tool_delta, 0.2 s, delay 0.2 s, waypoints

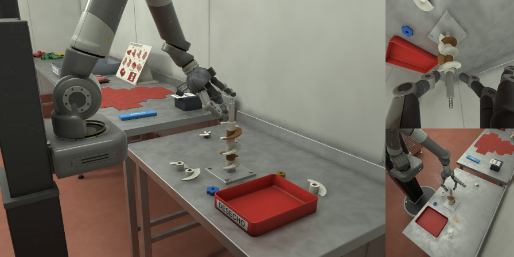R 96 367 1229, 56 82 -12, 31 -8 95, 44, tips 0 -34 176, 30 122 159, 0 33 178, -30 125 157. Camera 610, 0 33 94, 100 1 0

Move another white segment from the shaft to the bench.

R494501528502499502501t500499500i500502498m500500500r500500500
